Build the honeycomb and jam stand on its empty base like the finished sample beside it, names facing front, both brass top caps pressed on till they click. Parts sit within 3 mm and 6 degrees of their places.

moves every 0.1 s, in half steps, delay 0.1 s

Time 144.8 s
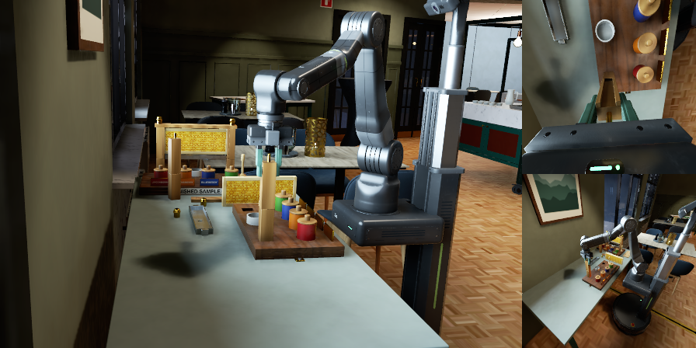C513 R508577581500600500598500520036e572479635

R502508502
R502508502
R502508502
R502508502
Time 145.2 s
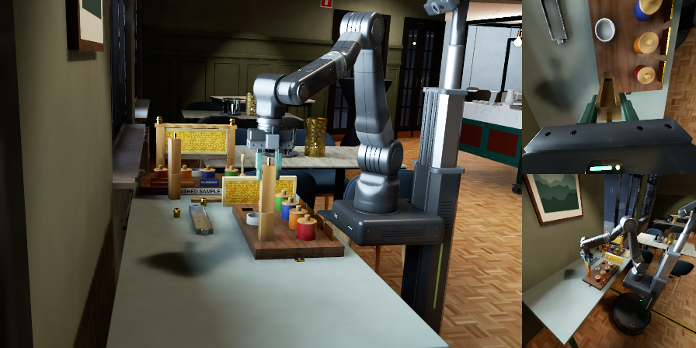C513 R508580581500600500598500520036e572479634

R502506502
R502506502
hold
hold
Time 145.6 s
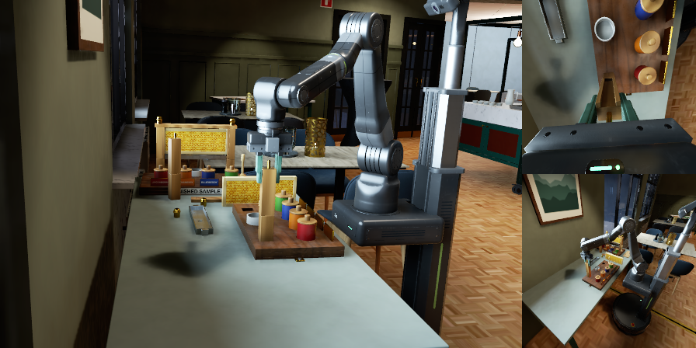C513 R508581581500600500598500520036e571480634

hold
hold
R500500502500500500516
hold
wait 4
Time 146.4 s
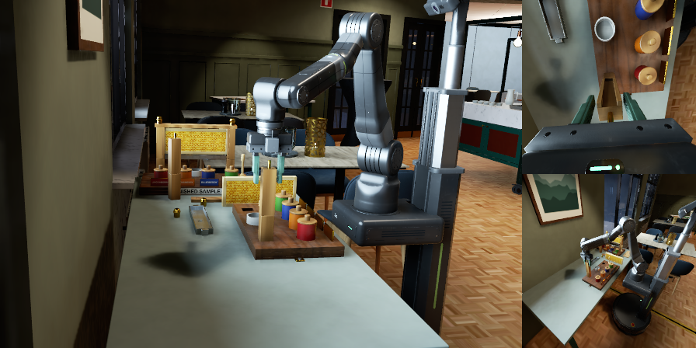C513 R508582581500600500598500520052e571480633

R502488504
R502466504
R500444504
R498428510
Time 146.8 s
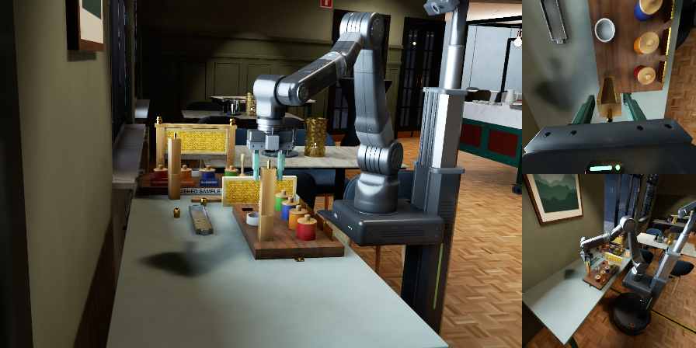C513 R508577581500600500598500520052e573478636

R485424529500498500505
R463434558500496500500
R446452582500494500500
R438468595500494500500
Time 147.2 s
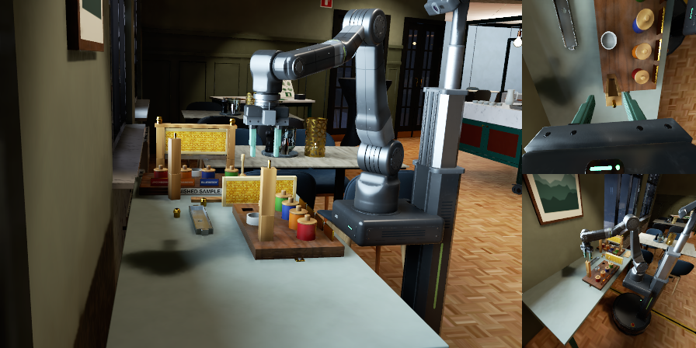C513 R502562590500600500598500522056e573476643

R438480599500494500500
R436490601500492500500
R436494601500492500500
R436494601502492500500
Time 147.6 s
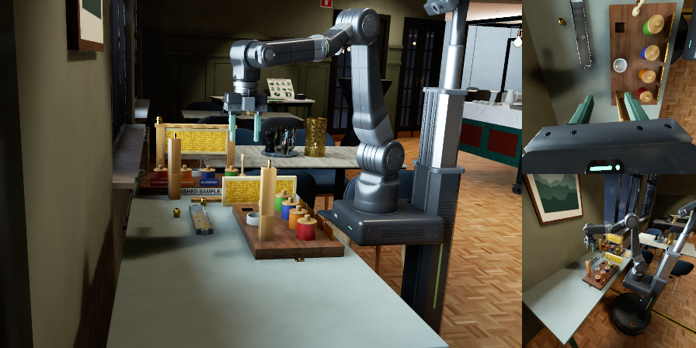C513 R487558612501600499596500527057e568476649

R436492599502492502500
R436492599500492502500
R436494601500490500500
R436494601502490500500
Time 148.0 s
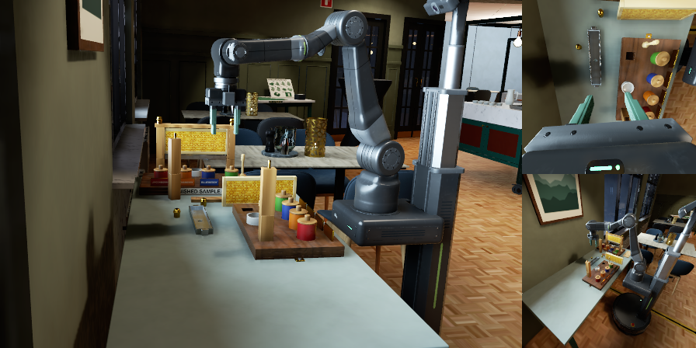C513 R474557631500600499595500532057e561477653

R436494599502492500500
R438492599500492502500
R438492599500492502500
R438492599500492500500
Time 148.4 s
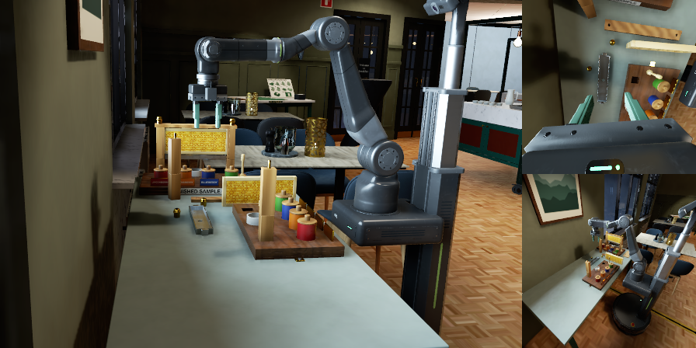C513 R459556653500600500592500539057e550482659

R436494599502492500500
R436494599502492502500
R436494597500492502500
R436500597500492500500
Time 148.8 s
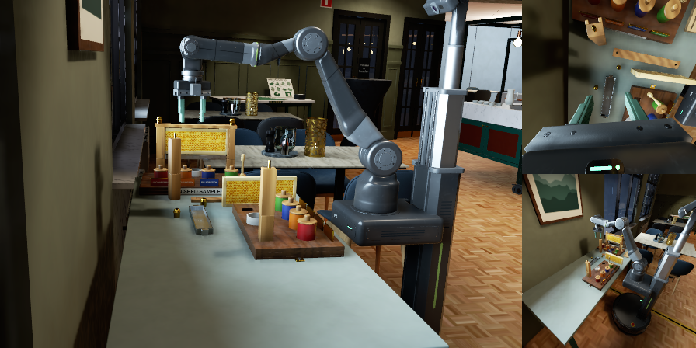C513 R444554675500600500589500545057e536490666

R440512594500494500500
R446528586502496500500
R461538564502496502500
R481542531
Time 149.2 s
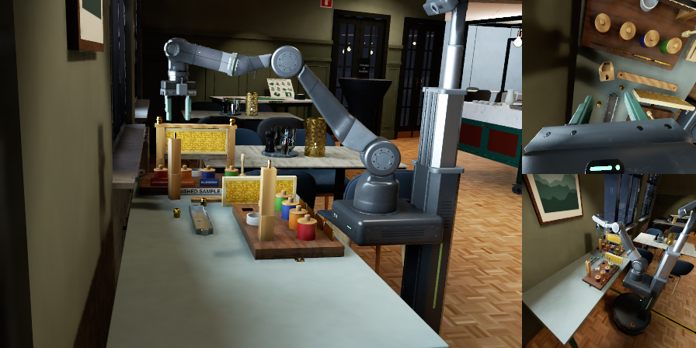C513 R429559698501600500587499549057e518508677

R496530510
R502514500
R502504498500500500500
hold
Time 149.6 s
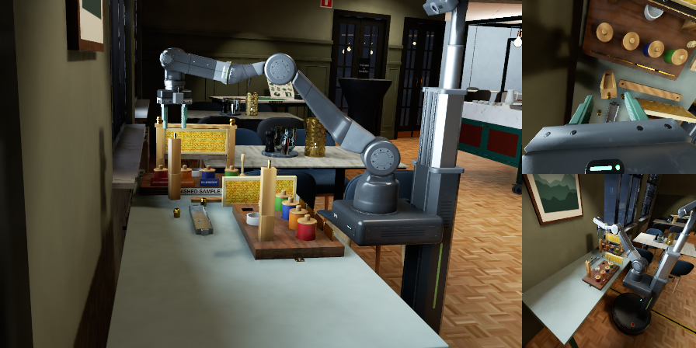C513 R427564701500600500587500550057e517509678

hold
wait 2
R504496494
hold
hold
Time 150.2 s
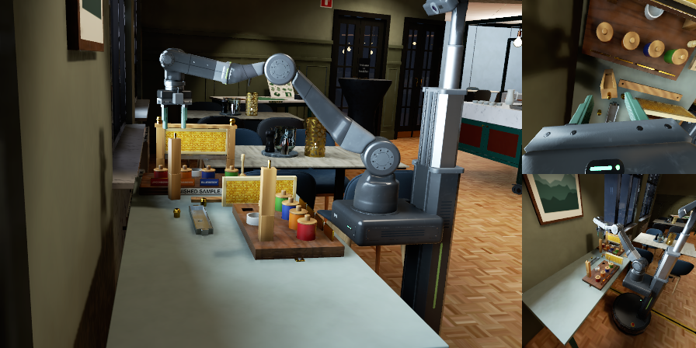C513 R427564700500600500587500550057e517509677

R502500498
hold
hold
R504512498
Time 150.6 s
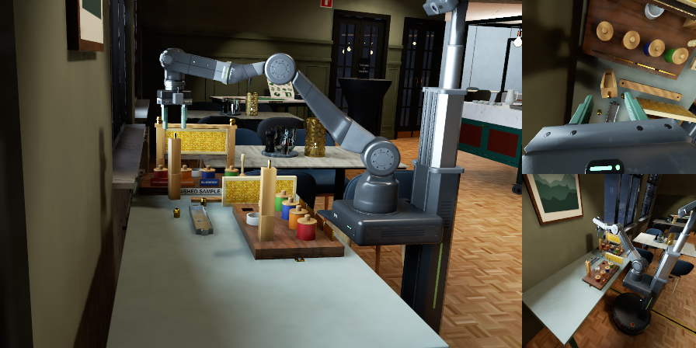C513 R427565700500600500587500550057e517509677

R504534498
R502552498
R502562498
R502560498
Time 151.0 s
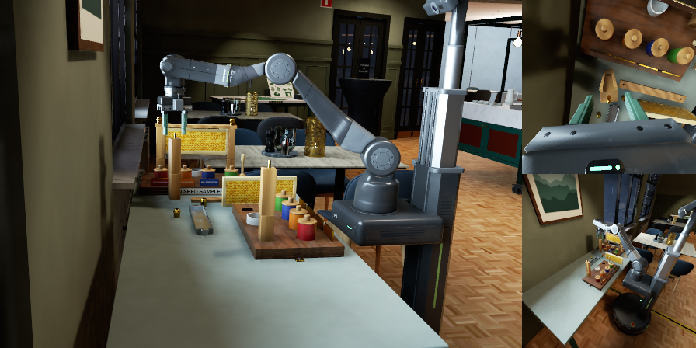C513 R427573700500600500587500550057e517509677

R502548498500500500469
R502530500
R502510500
hold
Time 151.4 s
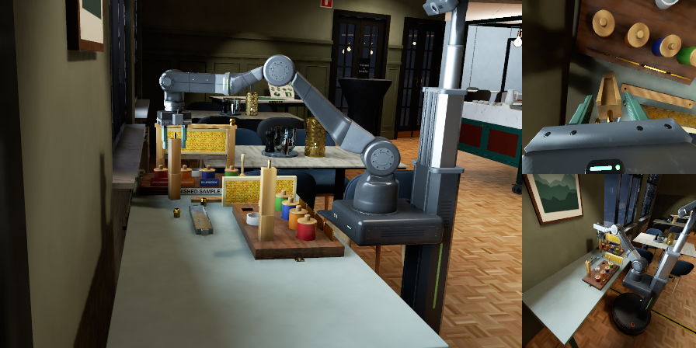C513 R427583700501600500587500550057e516511677

hold
hold
hold
R504484498500498500500
R506462496500492500500
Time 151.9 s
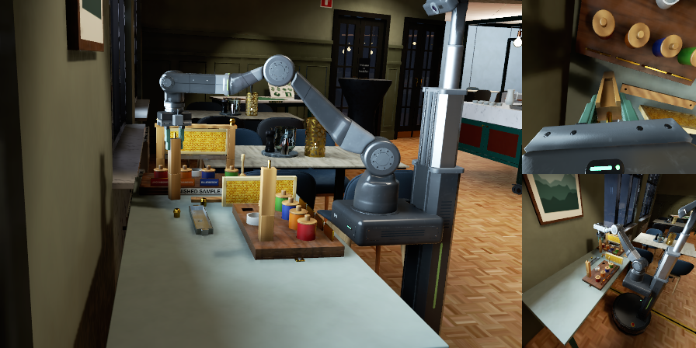C513 R427583700501600500587500550036e516510677

R521444483500474502500
R545436466500450502500
R566442451502432500500
R574458445502422500500
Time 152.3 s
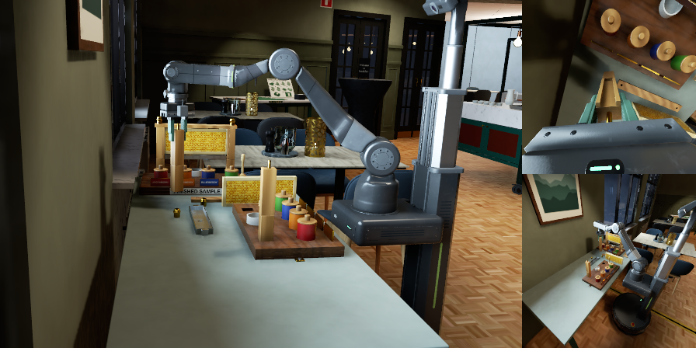C513 R434571695500600500569500572036e526499674

R572474445500418500500
R570482449498418498500
R566486449500418498500
R564488451500416500500
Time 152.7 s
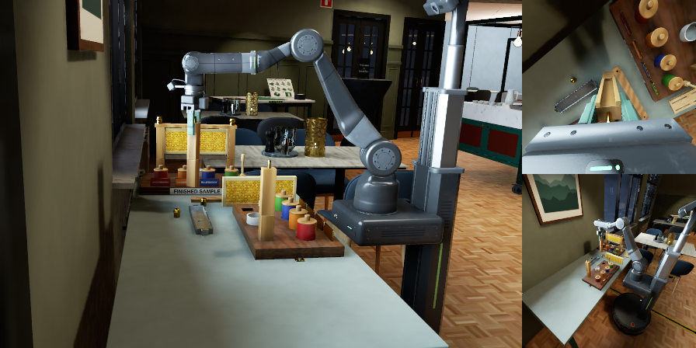C513 R449566683500600500514500599036e541487669

R564490453500416500500
R564490455500418500500
R562490453500418500500
R564490451500416500500
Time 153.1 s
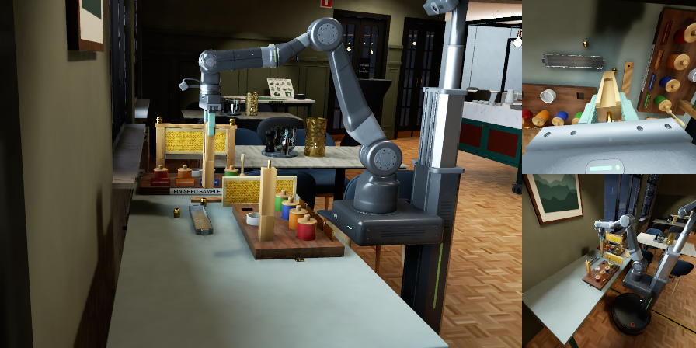C513 R463564673500600500452500588036e554479666

R566490451500416498500
R568490451500416498500
R570494447500416500500
R576500443498418500500
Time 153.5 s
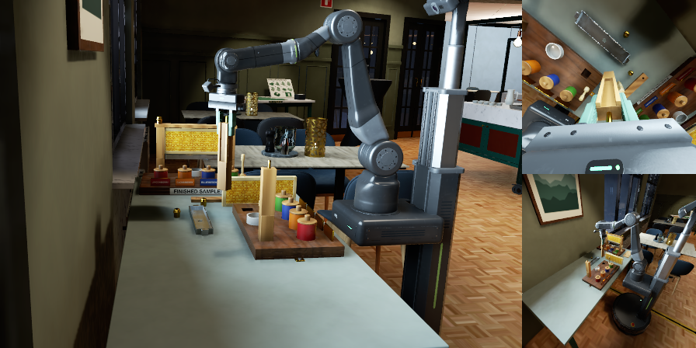C513 R478563662500600500409500540036e568474664

R576514445498424500500
R568532451500434500500
R545540466500454500500
R521540485500476500500
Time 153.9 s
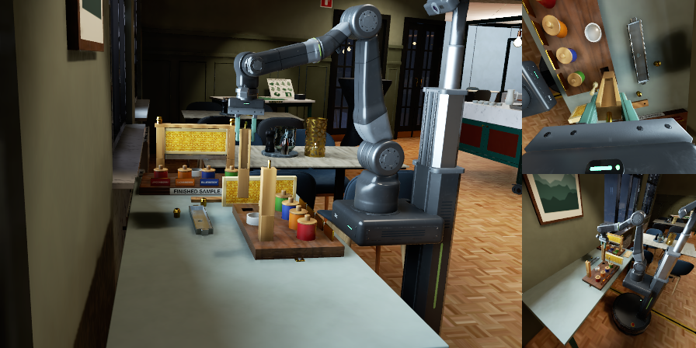C513 R492567652500600500400500492036e576471663

R506530498500490498500
hold
hold
hold
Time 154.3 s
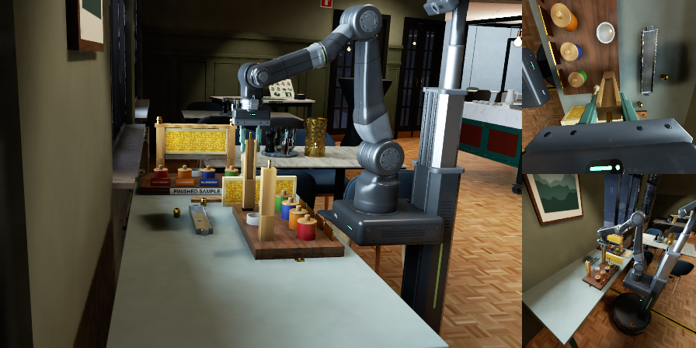C513 R494573650501600500402501480036e575472662

hold
hold
hold
R500500502
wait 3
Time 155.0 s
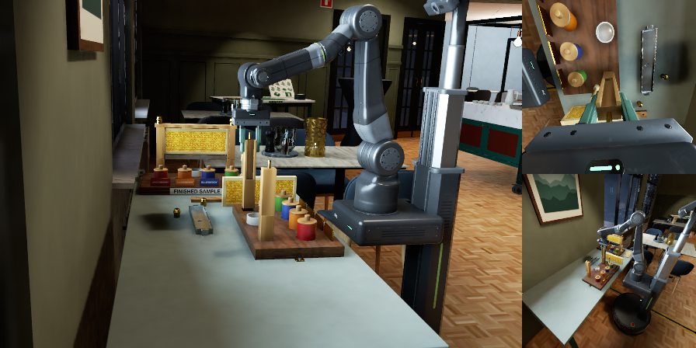C513 R494573650501600500402501480036e575472662

hold
R502502502
R502508504
R500510502
R500508500
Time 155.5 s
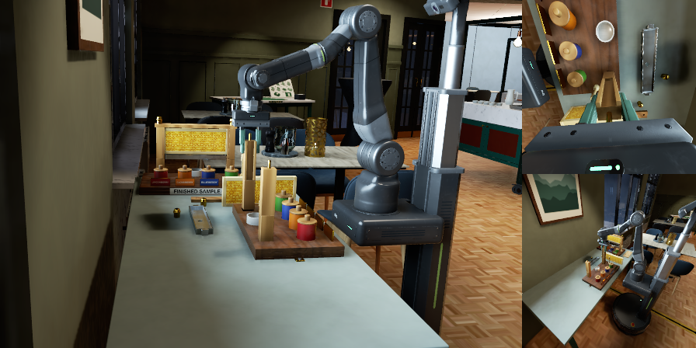C513 R494575650501600500402501480036e574472662

R502508500
R502508500
R502508500
R502508500
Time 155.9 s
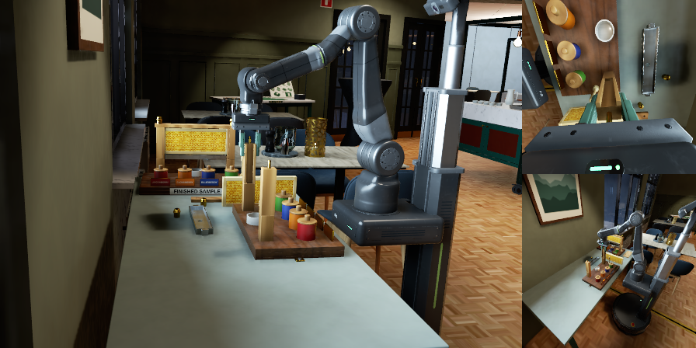C513 R494577650501600500402501480036e573472661

R502508500
R502508502
R502508502
R502508500
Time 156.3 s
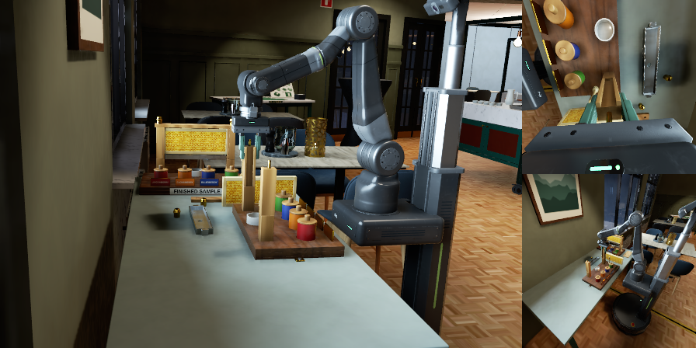C513 R494580650500600500402501480036e572473661

R502508500
R502508500
hold
R500500500
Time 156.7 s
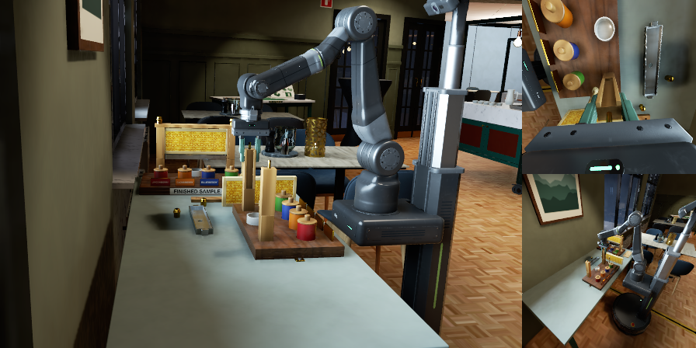C513 R494581650501600500402501480036e571473661

hold
hold
R502500500
R502502500500500502516
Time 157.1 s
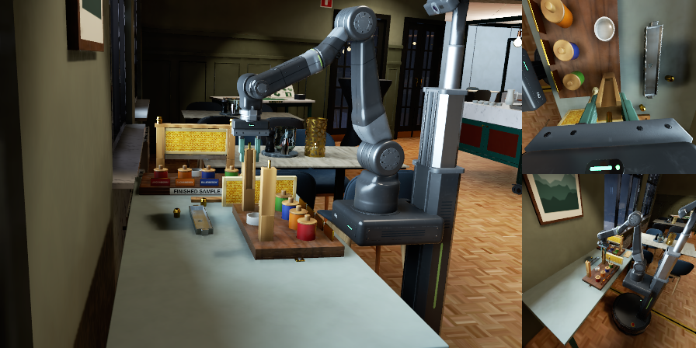C513 R494581650501600500402501480036e571473660

hold
hold
hold
hold
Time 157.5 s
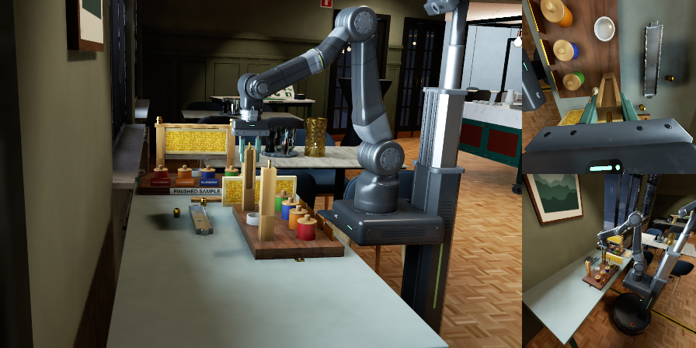C513 R494582650500600500402500480052e571473660

hold
R502486502
R502462502
R500438500
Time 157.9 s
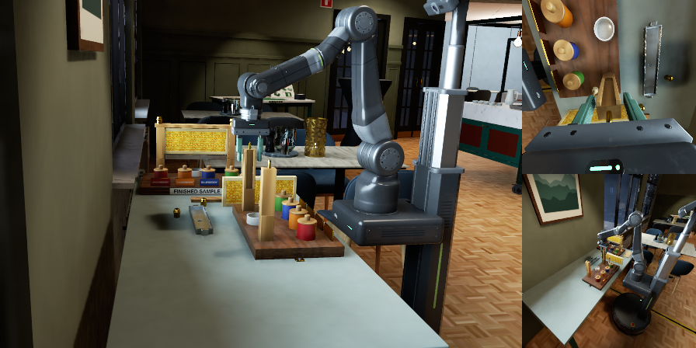C513 R494578650500600500402500480052e573472661

R498418500
R482416497500500500518
R458430494
R430466491
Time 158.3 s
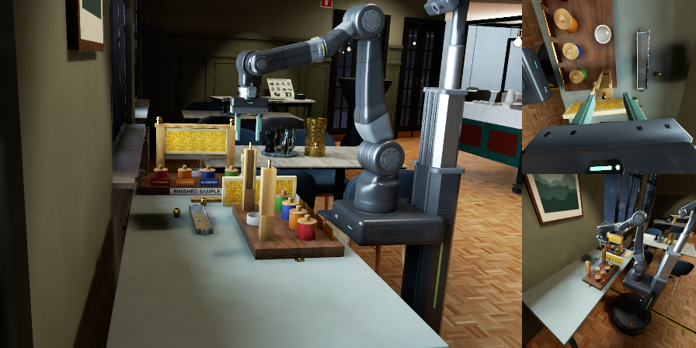C513 R491563650500600500402500480052e577471663

R406504488
R396540488500498500500
R404566488
R420584489
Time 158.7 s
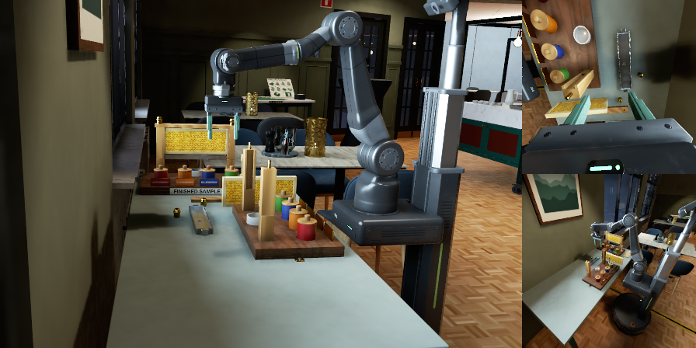C513 R468568647501600500402501480070e555480657

R438598491
R456608494
R472616497498498502500
R486616499
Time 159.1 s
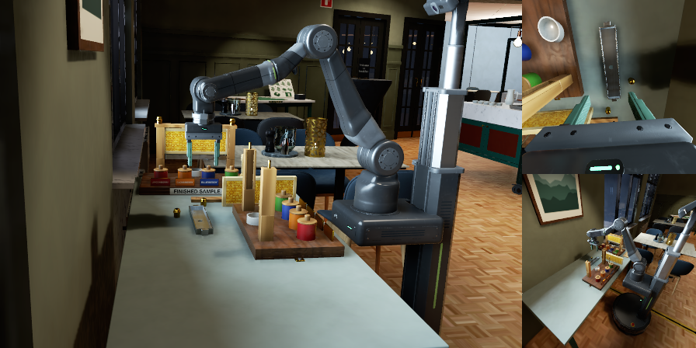C513 R457592645501600500402501479070e539490653

R494612500
R500594500
R502566500
R502536500
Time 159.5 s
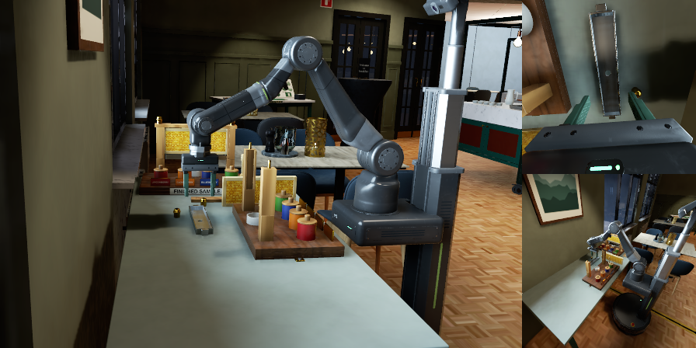C513 R456612645500600500402500479070e530498650

R502514500
hold
hold
hold
R505510486
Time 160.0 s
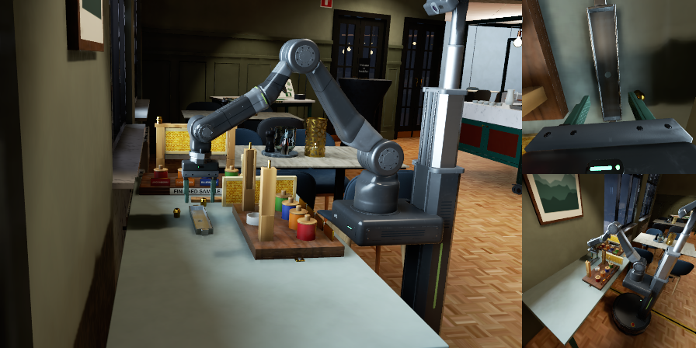C513 R456614645500600500402500479070e529499650

R507524468500498500500
R512538454
R512546450
R509544466
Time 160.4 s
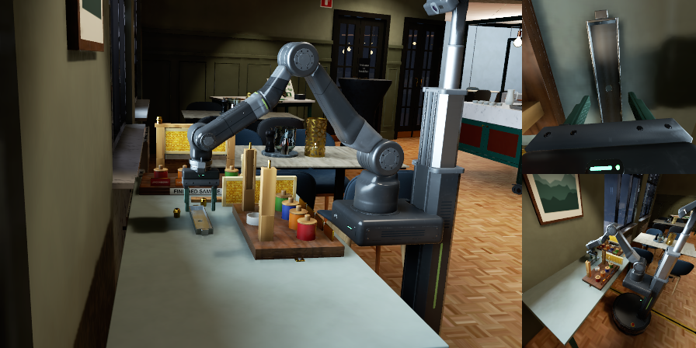C513 R458622636500600500403500478070e527503644

R505536486500498500470
R502518498
hold
R502498502
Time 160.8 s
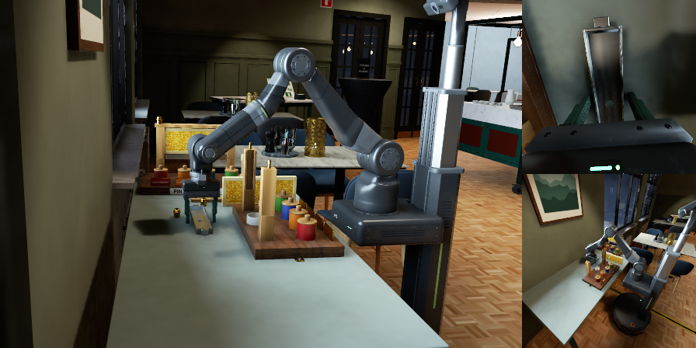C513 R458628634500600500403500477070e526505642

hold
hold
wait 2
R502496500
R502476500
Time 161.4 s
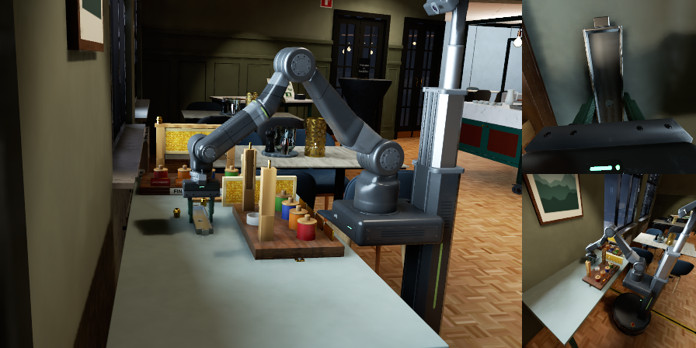C513 R458627634500600500403500477050e526505642

R504450500
R506420498
R512398495500502500500
R520386491
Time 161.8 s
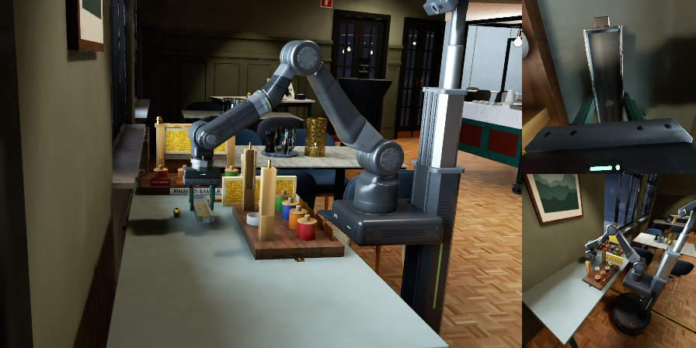C513 R460612633500600500403500478050e533497645

R531386487
R539390482
R547394478500502500500
R555398474
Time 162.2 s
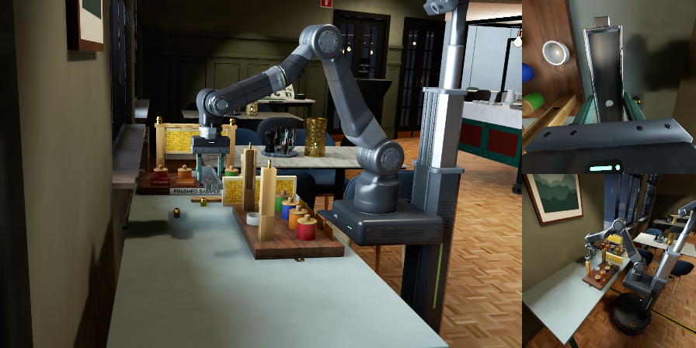C513 R466590630500600500402500478050e544488647

R561402473
R567408469
R572414465500502498500
R578420461
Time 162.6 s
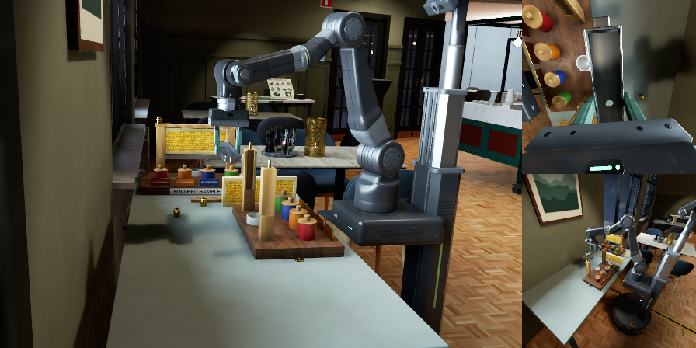C513 R482567622500600500402500479050e565477651

R580430461500502500500
R576456465
R565486471
R545524480
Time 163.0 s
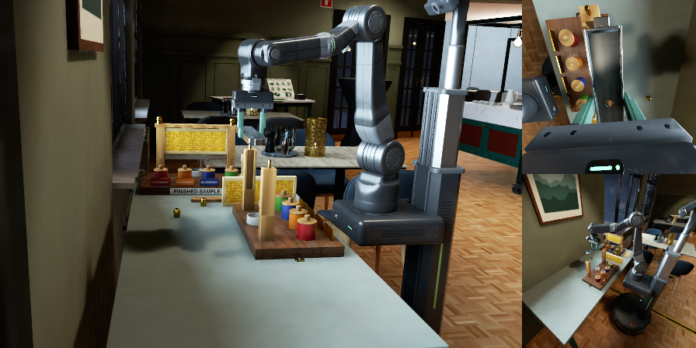C513 R499557615500600500402500480050e578472654

R524552489
R510554494
R504542500
R502522502
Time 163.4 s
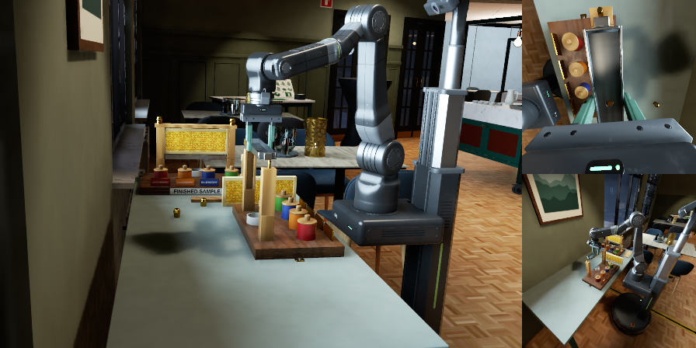C513 R502568613500600500402500480050e577473652

hold
hold
hold
R500494498496500500500
R500494496492500498500
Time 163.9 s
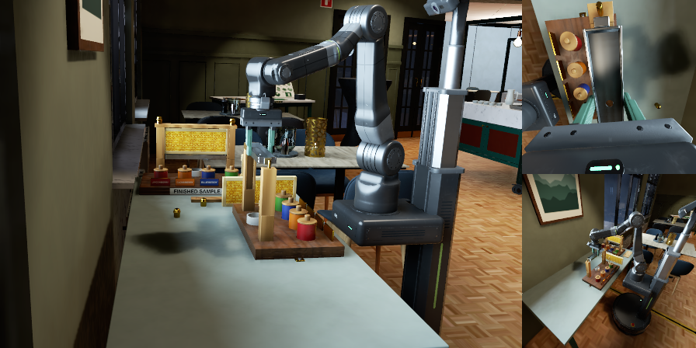C513 R502569613500600499402500480050e577473652

R502498498492500498500
R502504500
R502508502
R502510502
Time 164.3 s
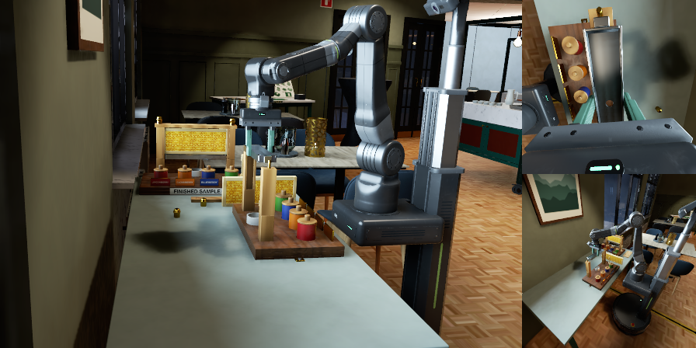C513 R502570612501600495402500480050e577473652

R502506506
R500502510
R500502508502500502500
R502506504504500502500
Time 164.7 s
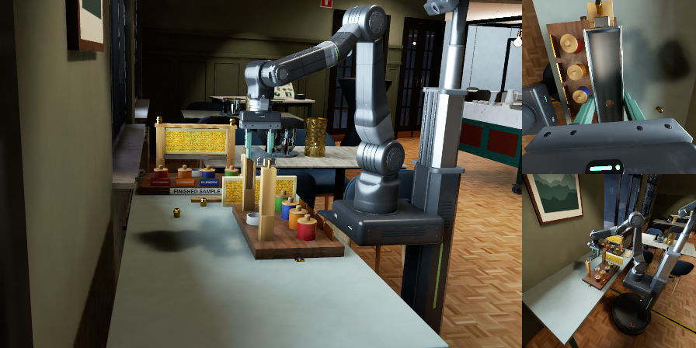C513 R502571613501600495402500480050e576473652

R502508502506500500500
R502510500504500500500
R502510498504500502500
R502506498
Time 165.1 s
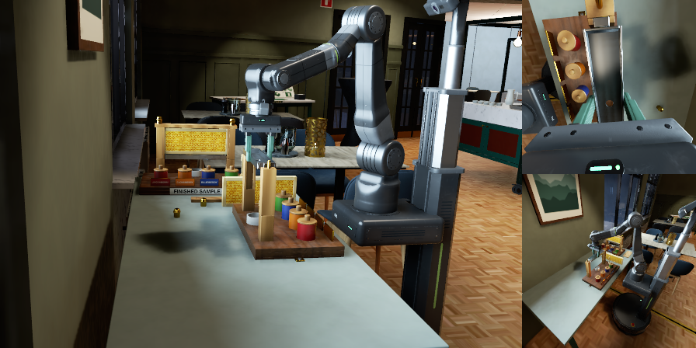C513 R502574613500600499402500480050e575473651

R502502500
hold
hold
R502500502
R502516502
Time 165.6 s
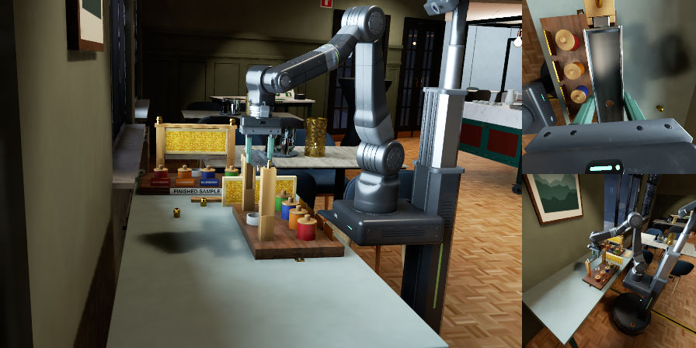C513 R502575613500600500402500480050e575473651

R502534502
R500546500
R500552500
R502556502
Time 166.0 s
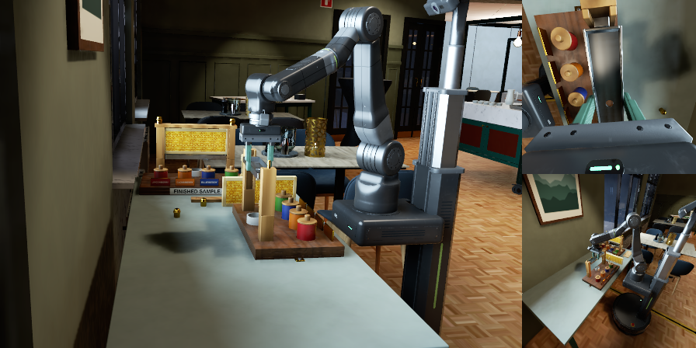C513 R502583613500600500402500480050e571475647

R502556502
R502554502
R502550502
R502538502
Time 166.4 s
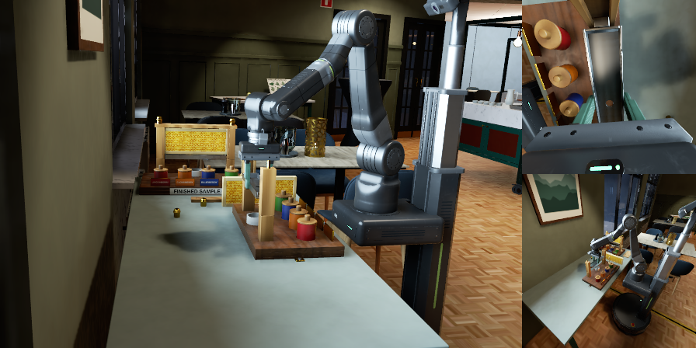C513 R502596613500600500402500480050e565478643

R502524502
R502514502
R502510500500500500514
R502506500
